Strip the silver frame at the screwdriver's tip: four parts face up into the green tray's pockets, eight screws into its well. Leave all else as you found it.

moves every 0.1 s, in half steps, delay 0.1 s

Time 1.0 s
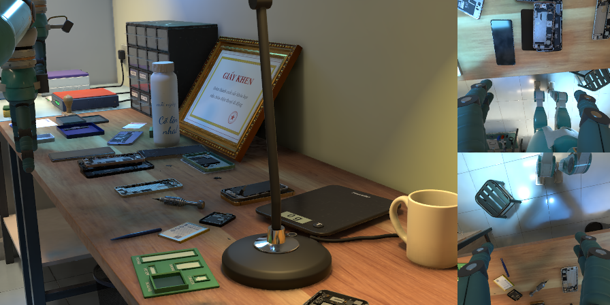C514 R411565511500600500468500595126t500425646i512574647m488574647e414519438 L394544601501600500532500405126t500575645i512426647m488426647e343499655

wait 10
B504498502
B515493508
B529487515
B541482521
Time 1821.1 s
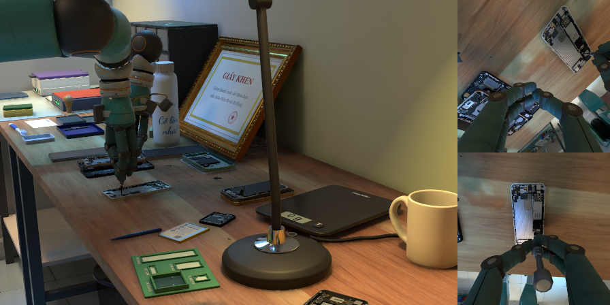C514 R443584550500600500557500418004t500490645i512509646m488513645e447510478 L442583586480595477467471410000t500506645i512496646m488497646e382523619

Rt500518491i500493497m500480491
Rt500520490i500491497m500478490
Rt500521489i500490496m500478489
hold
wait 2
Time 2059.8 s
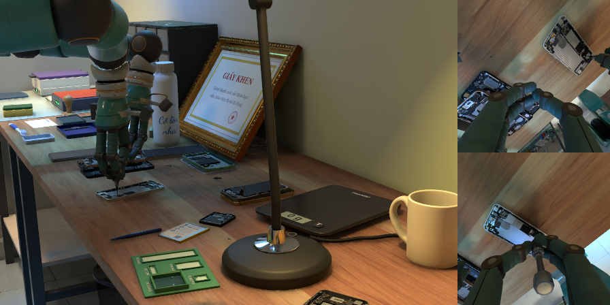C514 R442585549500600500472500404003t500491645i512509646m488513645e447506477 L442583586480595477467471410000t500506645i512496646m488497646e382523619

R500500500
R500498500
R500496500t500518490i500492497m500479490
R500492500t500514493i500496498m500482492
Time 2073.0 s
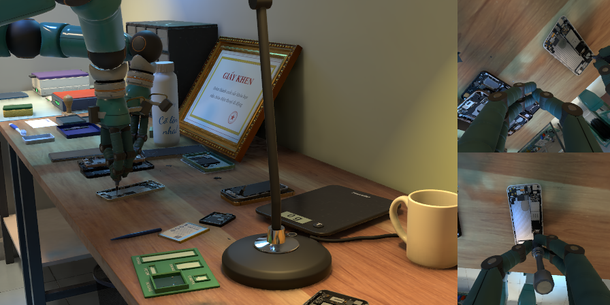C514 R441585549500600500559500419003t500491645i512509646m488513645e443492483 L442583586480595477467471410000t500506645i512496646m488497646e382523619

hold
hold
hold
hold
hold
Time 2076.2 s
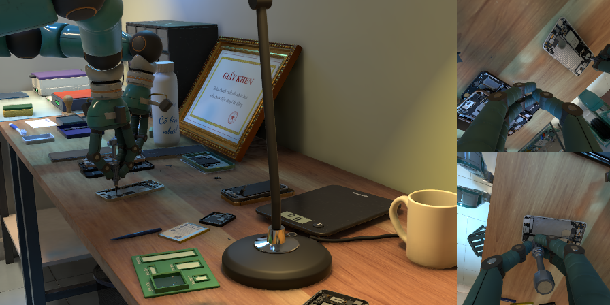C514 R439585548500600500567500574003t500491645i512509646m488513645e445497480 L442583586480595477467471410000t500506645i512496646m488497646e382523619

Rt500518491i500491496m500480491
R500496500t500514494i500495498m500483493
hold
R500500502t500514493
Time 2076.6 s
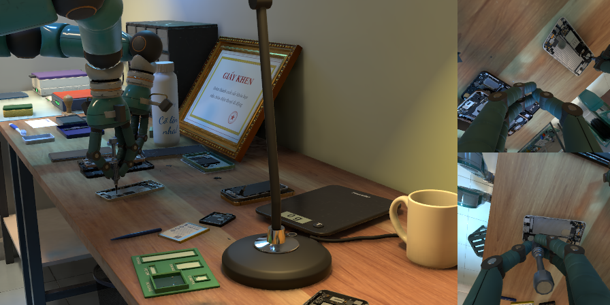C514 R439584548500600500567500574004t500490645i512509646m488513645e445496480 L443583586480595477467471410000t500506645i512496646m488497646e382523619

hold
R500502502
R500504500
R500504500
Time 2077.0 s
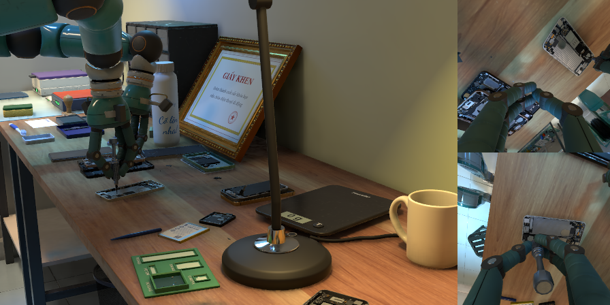C514 R439585548500600500567500574004t500490645i512509646m488513645e445497480 L443583586480595477467471410000t500506645i512496646m488497646e382523619

R500504500
R500506500
Rt500515492i500493497m500482492
Rt500517491i500492496m500480491
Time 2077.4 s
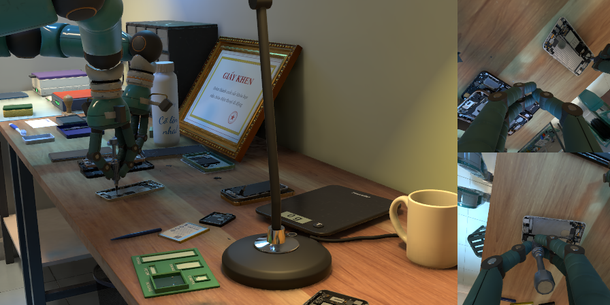C514 R439585549500600500567500574004t500490645i512509646m488513645e445497480 L442583586480595477467471410000t500506645i512496646m488497646e382523619

Rt500519490i500490496m500479490
Rt500520489i500489495m500478489
hold
Rm500478490
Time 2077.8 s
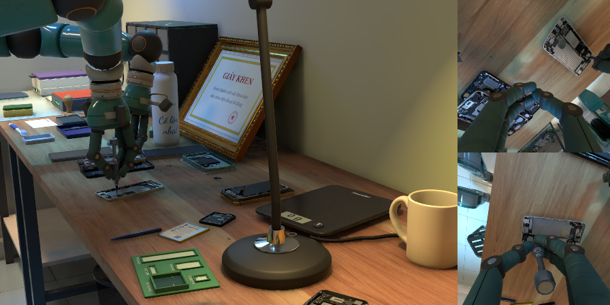C514 R439585549500600500567500574003t500491645i512509646m488513645e445497480 L442583586480595477467471410000t500506645i512496646m488497646e382523619

hold
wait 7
R500504498500470500500
R499504496498438500500
R499504496498414500500e502506498
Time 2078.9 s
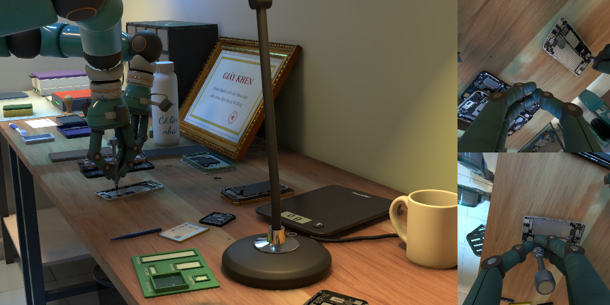C514 R439585548500600500556500583003t500491645i512509646m488513645e445498480 L442583586480595477467471410000t500506645i512496646m488497646e382523619

R499504496498402500500
R501504496498396500500
R501504496498396502500e503508491
R503504495500396502500
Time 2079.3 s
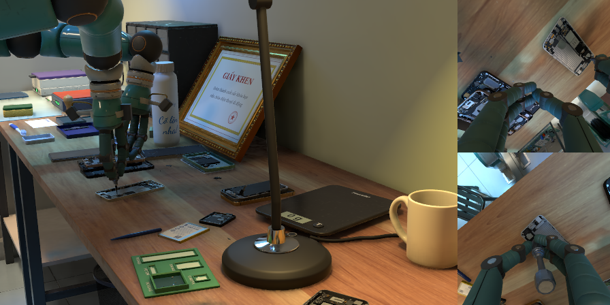C514 R439585548500600500488500599003t500491645i512509646m488513645e446499479 L442583586480595477467471410000t500506645i512496646m488497646e382523619

R503504495500394500500
R504504497498394500500e502508498
R502504498498402500500
R502504498498436500500
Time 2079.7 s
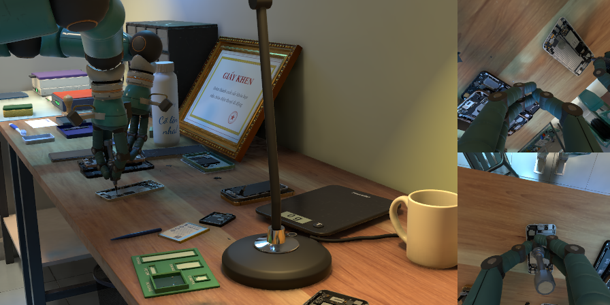C514 R440585547500600500423500564003t500491645i512509646m488513645e446501477 L442583586480595477467471410000t500506645i512496646m488497646e382523619

hold
hold
hold
hold
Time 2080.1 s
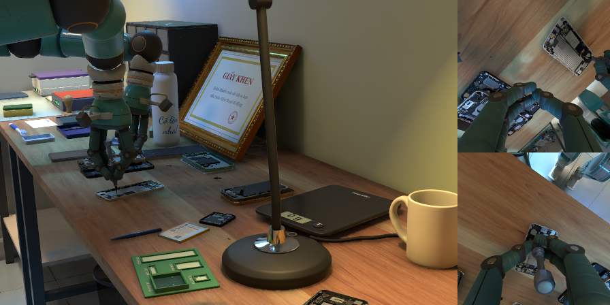C514 R440585547500600500412500548003t500491645i512509646m488513645e446501477 L442583586480595477467471410000t500506645i512496646m488497646e382523619

hold
hold
hold
hold
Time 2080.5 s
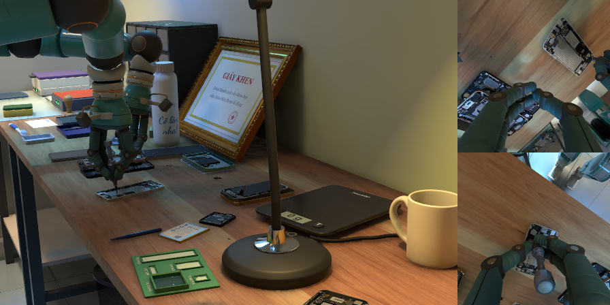C514 R440585547500600500412500548003t500491645i512509646m488513645e446501477 L442583586480595477467471410000t500506645i512496646m488497646e382523619

hold
hold
hold
hold
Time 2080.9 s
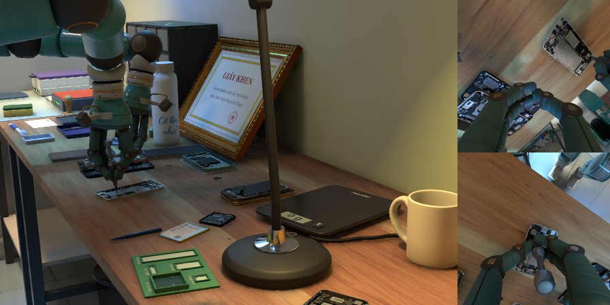C514 R440585547500600500412500548003t500491645i512509646m488513645e446501477 L442583586480595477467471410000t500506645i512496646m488497646e382523619

hold
hold
hold
hold
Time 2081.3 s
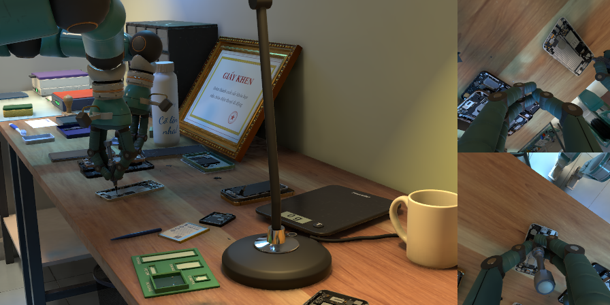C514 R440585547500600500412500548003t500491645i512509646m488513645e446501477 L442583586480595477467471410000t500506645i512496646m488497646e382523619

R500504500500470500500
R500504500500438500500e500500500
R502504500500414500500
R502504502498402500500
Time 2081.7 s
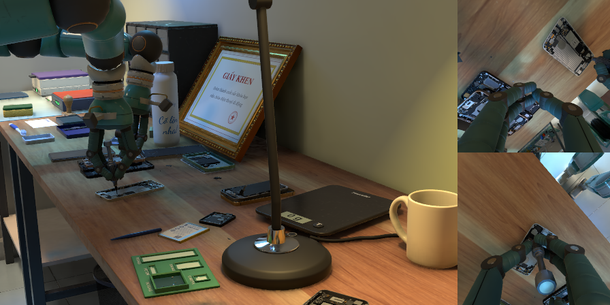C514 R441585547500600500401500512003t500491645i512509646m488513645e446501477 L443583586480595477467471410000t500506645i512496646m488497646e382523619

R502504502498396500500e501508504
R503504504498394500500
R502504502498394500500
R500504502498396502500e502510500
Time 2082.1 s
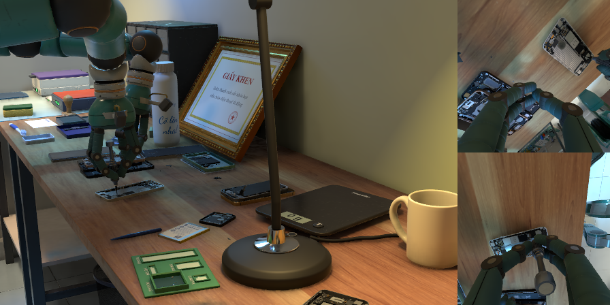C514 R441585548500600500420500440003t500491645i512509646m488513645e446503477 L442583586480595477467471410000t500506645i512496646m488497646e382523619

R501504504500396502500
R501504504500402500500e500504502
R500504502500438500500
R498504500500476500500
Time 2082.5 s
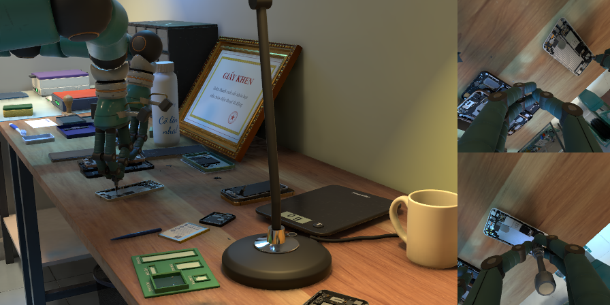C514 R441585549500600500472500404003t500491645i512509646m488513645e447504478 L443582586480595477467471410000t500506645i512496646m488497646e382523619

hold
hold
hold
hold
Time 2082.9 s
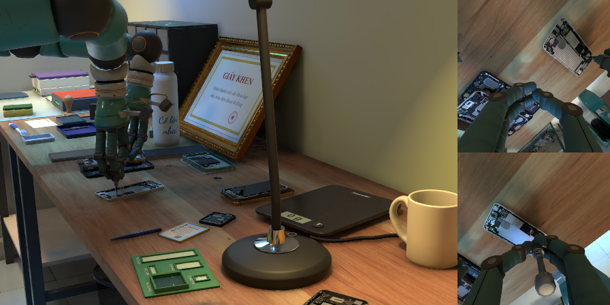C514 R441585549500600500474500404003t500491645i512509646m488513645e447504478 L442583586480595477467471410000t500506645i512496646m488497646e382523619

hold
hold
hold
hold
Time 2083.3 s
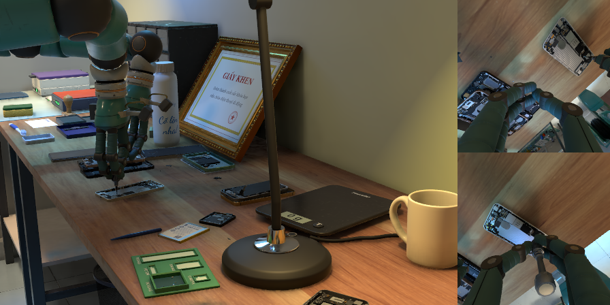C514 R441585549500600500474500404003t500491645i512509646m488513645e447504478 L442583586480595477467471410000t500506645i512496646m488497646e382523619

hold
hold
hold
hold
hold
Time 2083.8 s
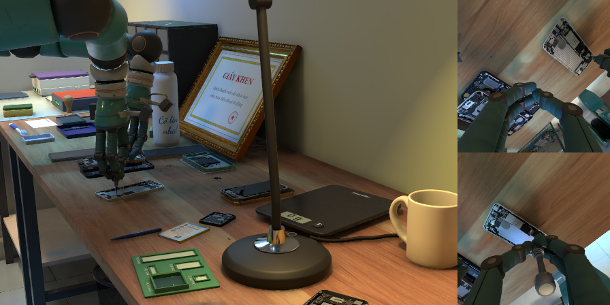C514 R441585549500600500474500404003t500491645i512509646m488513645e447504478 L442583586480595477467471410000t500506645i512496646m488497646e382523619

R500502500
R500500500
R500498500
R500496500
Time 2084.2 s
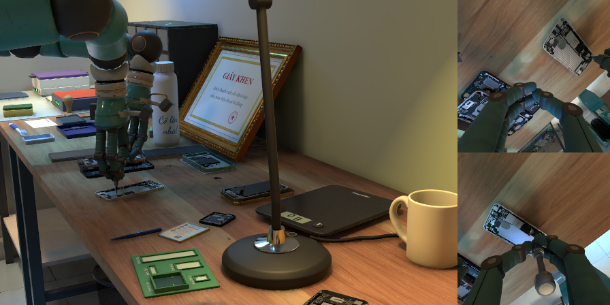C514 R441585549500600500474500404003t500491645i512509646m488513645e447504478 L443583586480595477467471410000t500506645i512496646m488497646e382523619

R500492500t500515494i500494498m500481492
R500488500t500513494i500495498m500482492
R500486500500508500500
R500490498500542500500t500514493
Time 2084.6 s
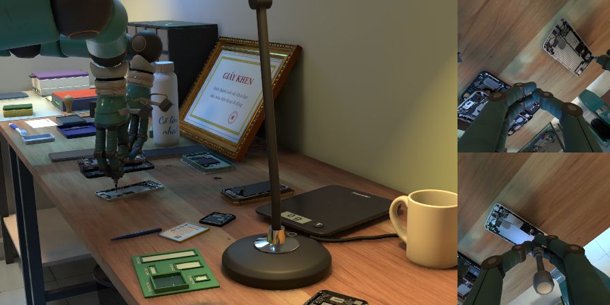C514 R441583549500600500473500404004t500490645i512509646m488513645e446503477 L443583586480595477467471410000t500506645i512496646m488497646e382523619

R500496498500580500500e498490502
R499500496500598500500
R499500496500602500500t500516492i500493497m500481491
R499500496500604500500t500519490i500491496m500479490e499492496
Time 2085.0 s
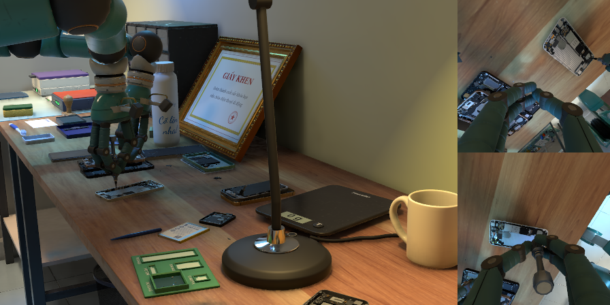C514 R441582548500600500425500434004t500490645i512509646m488513645e446502477 L443583586480595477467471410000t500506645i512496646m488497646e382523619

R497500496500604500500t500521489i500489495m500477489
R498500498500604500500e498490500
R498498498500604500500t500520489
R498500498500602500500
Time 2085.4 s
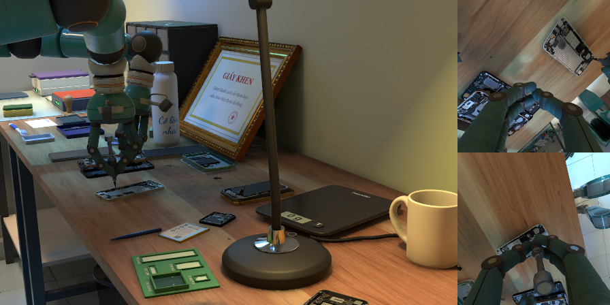C514 R441582547500600500400500505003t500491645i512509646m488513645e446499477 L443582586480595477467472410000t500506645i512496646m488497646e382523619

R496502499500602500500e498492502
R496500501502604500500
R496498503502604500500e497488507
R496500501500604500500
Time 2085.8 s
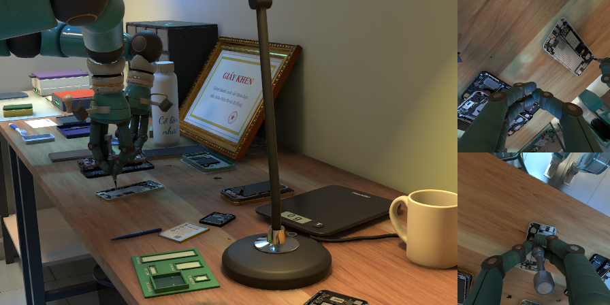C514 R440582547500600500431500572003t500491645i512509646m488513645e446498477 L443583586480595477467471410000t500506645i512496646m488497646e382523619

R496500503500604500500
R496500503500602500500e497490509
R498500502502596500500
R500498502502560500500
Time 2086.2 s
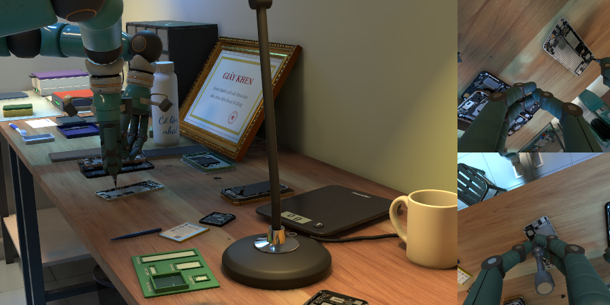C514 R439582548500600499490501600003t500491645i512509646m488513645e445497479 L443583586480595477467471410000t500506645i512496646m488497646e382523619

R500500500500522500500
R500500500500504500500t500518491i500492497m500479490
Rt500514494i500495498m500482492
hold
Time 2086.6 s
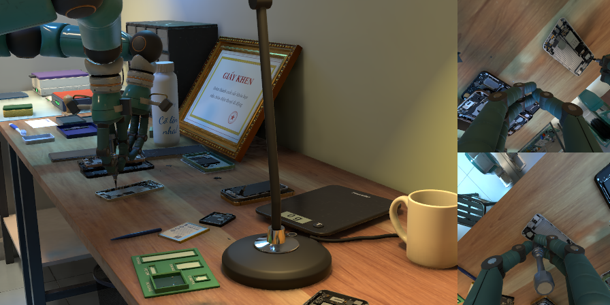C514 R439582548500600500517500598003t500491645i512509646m488513645e445496479 L443583586480595477467471410000t500506645i512496646m488497646e382523619

hold
Rt500514493
hold
hold
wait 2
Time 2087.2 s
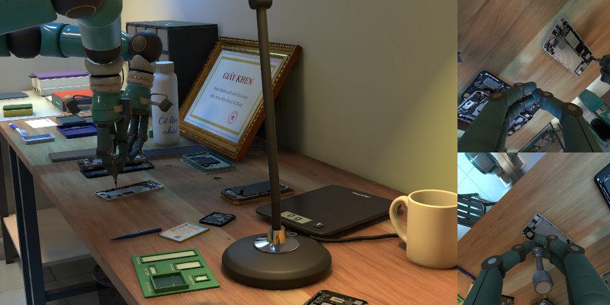C514 R439582548500600500517500599004t500490645i512509646m488513645e445496479 L443583586480595477467471410000t500506645i512496646m488497646e382523619

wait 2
R500500502500544500500e499494504
R499500504500588500500
R499498504500604500500t500515493i500494498e497490509
R501500504502604500500t500518491i500492497m500480491e493488509
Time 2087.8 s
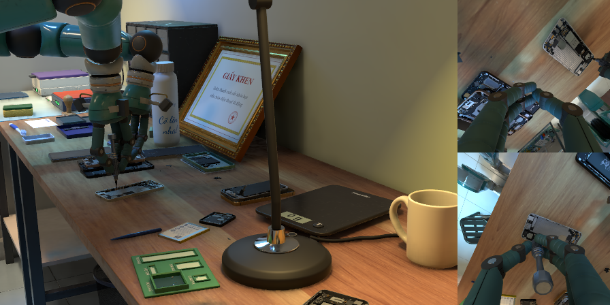C514 R439582548500600499563501578004t500490645i512509646m488513645e445495480 L442583586480595477467471410000t500506645i512496646m488497646e382523619

R503500504502606500500t500520490i500490496m500478490
R503500504500606502500t500521489m500477489e495486507
R503498504502606500500
R503498504502606500500
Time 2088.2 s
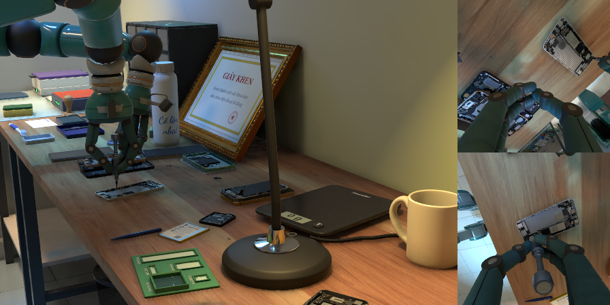C514 R440582549500600500599500511003t500491645i512509646m488513645e444492482 L443583586480595477467471410000t500506645i512496646m488497646e382523618

R502502502500606500500
R504500501500604500500e494486511
R504500499500604500500
R504498499502600500500
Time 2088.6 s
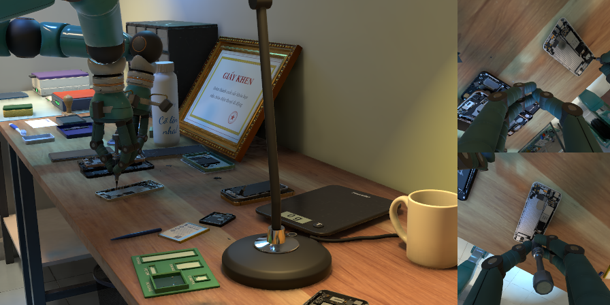C514 R440582549500600499579500439003t500491645i512509646m488513645e443490483 L442583586480595477467471410000t500506645i512496646m488497646e382523619

R504504499502564500500
R502512498
R500512500t500518490i500492496m500479490
R500510500t500514493i500495498m500482492e499500506
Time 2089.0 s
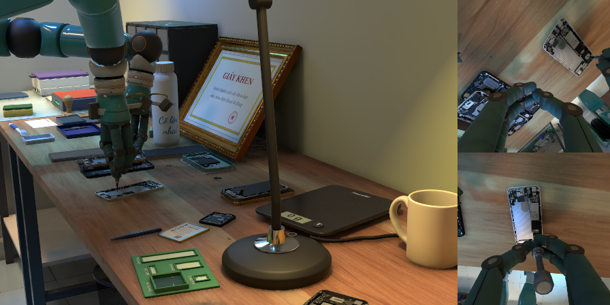C514 R441584549500600500559500419003t500491645i512509646m488513645e443490483 L443583586480595477467471410000t500506645i512496646m488497646e382523619

R500506500
R500504500500500500500
R500504500
R500504500
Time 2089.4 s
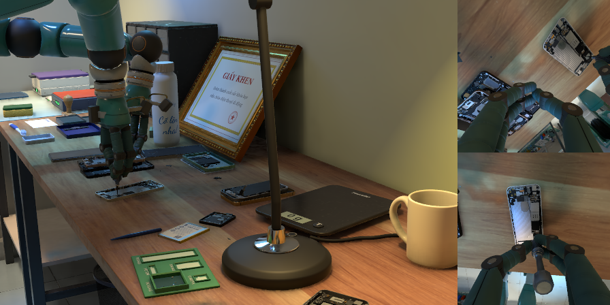C514 R441585549500600500559500419004t500490645i512509646m488513645e442490484 L442583586480595477467471410000t500506645i512496646m488497646e382523619

Rt500516492i500493497m500481491
Ri500494498m500481492
Rt500517491i500492497m500480491
Rt500520490i500490496m500478490
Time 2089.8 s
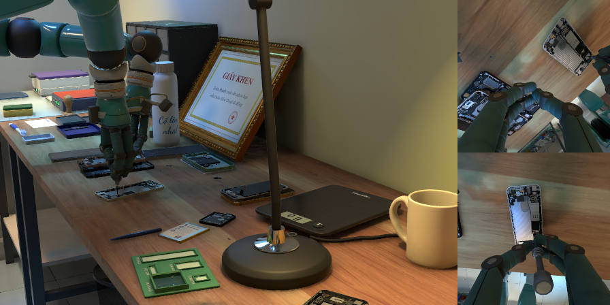C514 R441585549500600500559500419003t500491645i512509646m488513645e442490484 L442583586480595477467471410000t500506645i512496646m488497646e382523619

Rt500520489i500489495m500477489
hold
hold
hold
